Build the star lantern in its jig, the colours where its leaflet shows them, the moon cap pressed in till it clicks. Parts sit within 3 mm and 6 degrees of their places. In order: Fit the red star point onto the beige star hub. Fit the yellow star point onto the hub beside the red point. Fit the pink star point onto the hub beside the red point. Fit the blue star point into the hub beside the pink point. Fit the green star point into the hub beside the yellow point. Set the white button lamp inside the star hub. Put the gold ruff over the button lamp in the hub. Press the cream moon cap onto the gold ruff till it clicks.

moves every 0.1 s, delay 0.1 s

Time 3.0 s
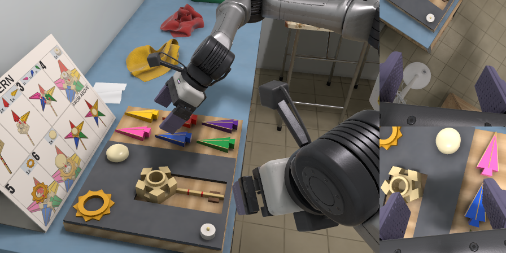C539 R483637432439578488481500598094e541599514 L528593335487582556597500523094e585594258

hold
hold
hold
hold
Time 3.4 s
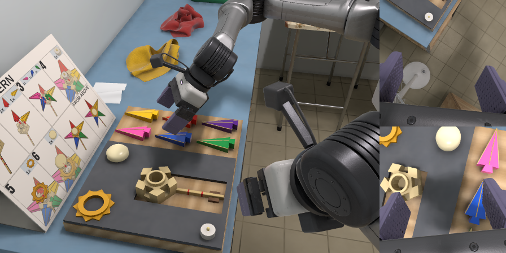C539 R485637432439578488481500598094e542599514 L530593335487582556597500522094e585594257

hold
R502502505500501498468
R503505512501504494500
R507516527502508486500
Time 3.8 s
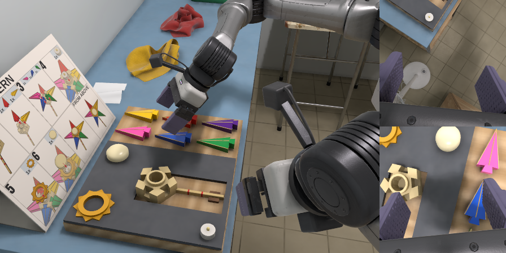C539 R485638432439579489482500598094e542599514 L529593335487582556597500522094e585594257

R511527541502513478500
R515535553501516472500
R517536557500518470500
R517533554499517471500e516505519
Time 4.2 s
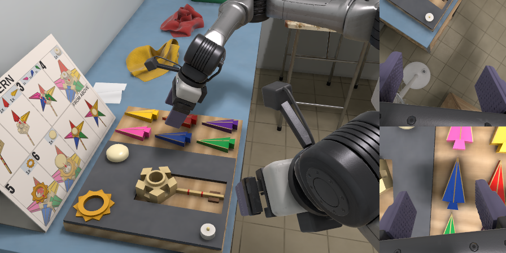C539 R490649451467595500502501600068e548602522 L529593335487582556597500522094e585594258

R515527546498515475500e513506514
R510516531498510483500e509506509
R506509517498506490500e505502505
Re502501502
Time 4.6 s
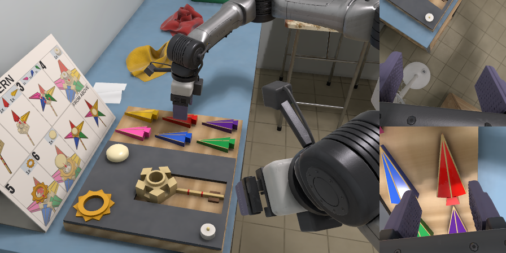C539 R495658467496600501519500598062e551604526 L529593335487582556597500522094e585594258

hold
hold
R500500500
R500501500500500500496
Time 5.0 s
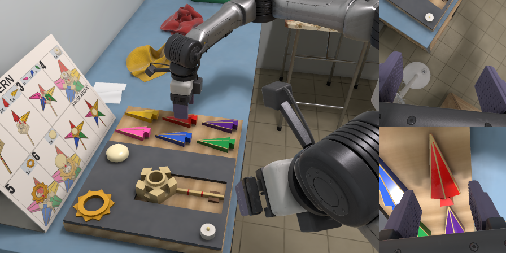C539 R495659468500600500521500598062e552604527 L529593335487582556597500522094e585594258

R500506500501499500500
R500513499501498500500
R500520499
R500523500
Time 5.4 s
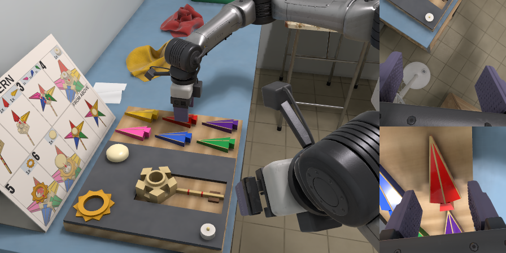C539 R496663468500600501520499598058e552605526 L529593335487582556597500522094e585594257

R500518501
R500510500
R499504500
hold
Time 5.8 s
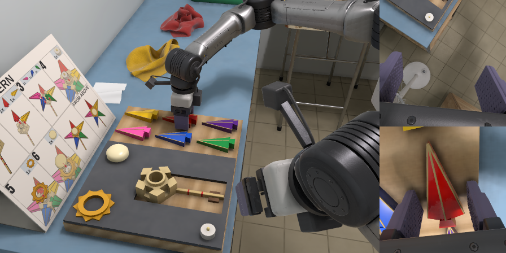C539 R495669468500600500520500598058e552608525 L529593335487582556597500522094e585594257

R500500500
R501500500500500500460
R500500500500500500460
R500500500500500500460
R500500500500500500460
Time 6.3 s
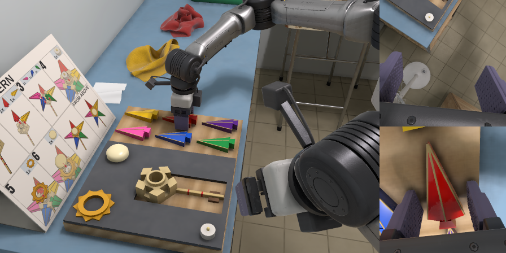C539 R495669468500600500520500598050e552609525 L529593335487582556597500522094e585594257

R500500500500500500460
R500500500500500500490
R500500500500500500490
R500500500500500500490
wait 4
R500492500
R500483500
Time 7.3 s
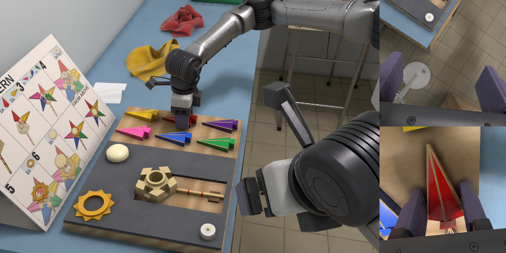C539 R495669468500600500520500598043e552609525 L529593335487582556597500522094e585594257

R498472497
R496469493
R489476480501500499500
R483488467503500499500
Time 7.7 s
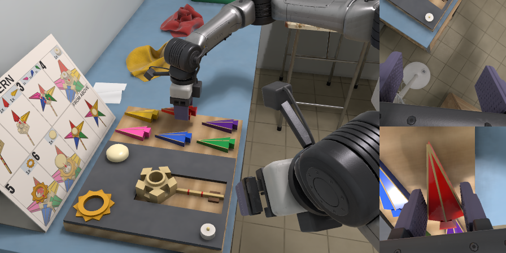C539 R494658466500600501520500598043e549604523 L529593335487582556597500522094e585594257

R477496454504499499500e467496456
R473499449504500500500e467496450
R472500448503500500500
R473501448503500500500
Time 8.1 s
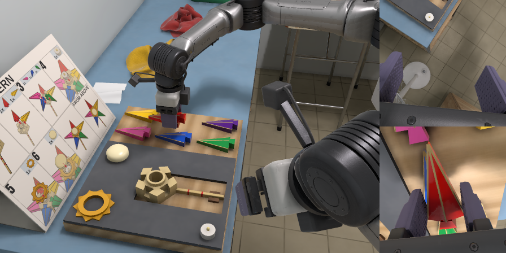C539 R486656450501600505519495598043e539603509 L529593335487582556597500522094e585594257

R472500447503500500500
R472500447504500500500
R472500447504500500500
R473501449504500500500
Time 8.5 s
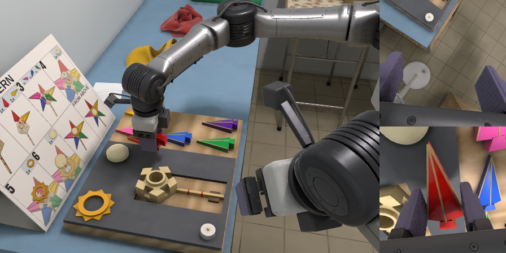C539 R475657429502599510519490598043e529603484 L529593335487582556597500522094e585594258

R478501457503500500500
R483502467
R489506482501500501500
R495511493
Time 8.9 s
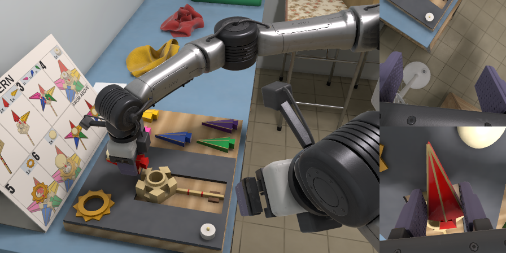C539 R466657410503599514519486597043e527603456 L529593335487582556597500522094e585594258

R499511500
R500508500500500500500
hold
hold
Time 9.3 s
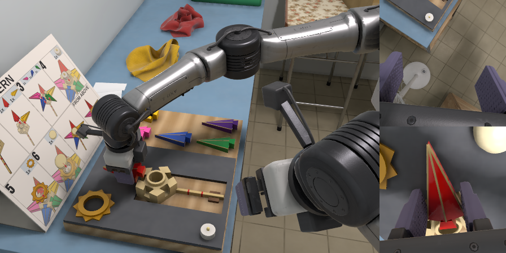C539 R464661408503599514520485597043e528605451 L529593335487582556597500522094e585594258

hold
R500500501
hold
hold
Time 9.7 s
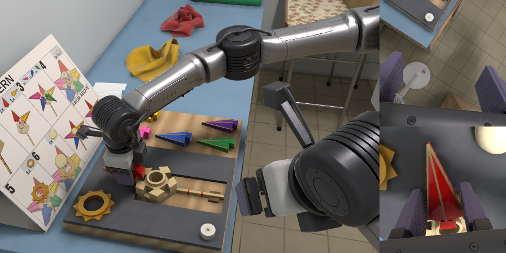C539 R464661408503599514520485597043e528605451 L529593335487582556597500522094e585594258

R500501500
R499502500
R499504500
R500505500
R501504499
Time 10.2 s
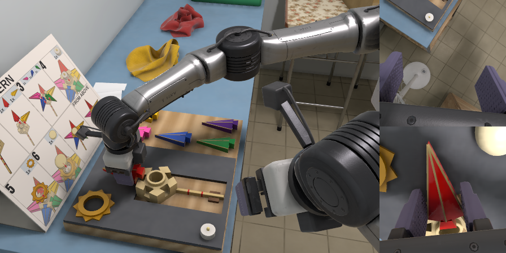C539 R464662408503599514519485597043e528606450 L529593335487582556597500522094e585594258

R501502499
R500501498
R500501498499500500500
R500502498497500501500
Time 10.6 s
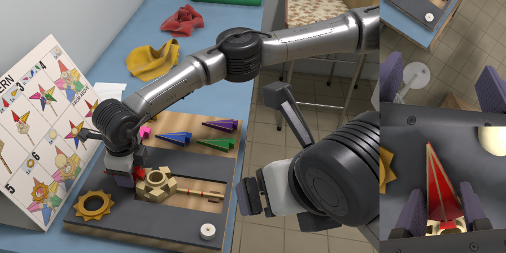C539 R464663408503599514520485597043e528606450 L529593335487582556597500522094e585594258

R500503500495500501500
R500504501494500501500
R500506501493500501500
R500506501494500502500
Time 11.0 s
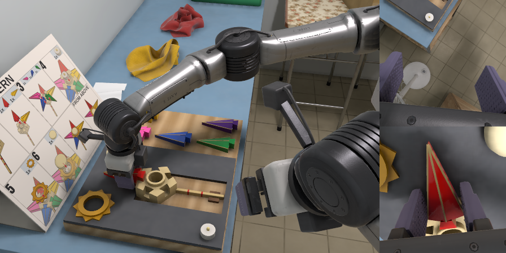C539 R465664408502600509520491598043e528607453 L529593335487582556597500522094e585594258

R500506501495500501500
R500505500497500501500
R500505500
R500504500
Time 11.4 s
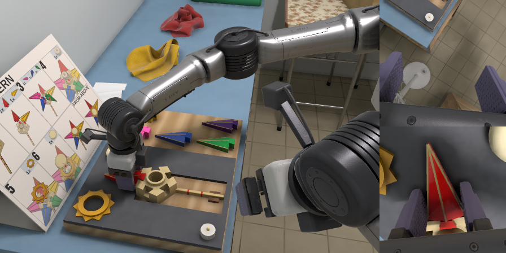C539 R465666408500600501520499598043e528609458 L529593335487582556597500522094e585594258

hold
hold
hold
R500500500500500500511
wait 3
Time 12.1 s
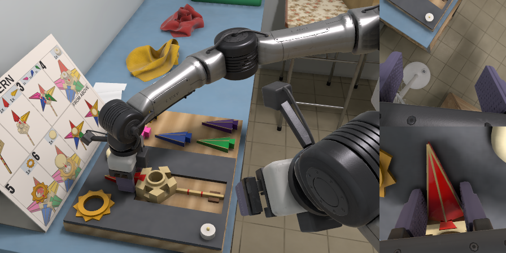C539 R465667408500600501520499598043e528610458 L529593335487582556597500522094e585594258

hold
hold
R500497500
R500491500
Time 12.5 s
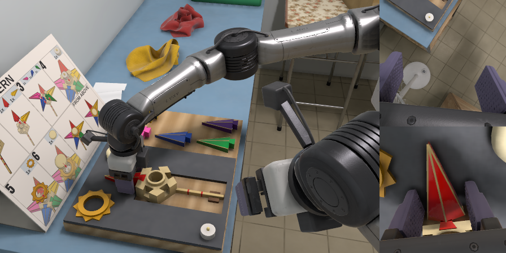C539 R465667408500600501520499598054e528610458 L529593335487582556597500522094e585594258

R499482501500500500508
R499475503
R500476510
R501486523
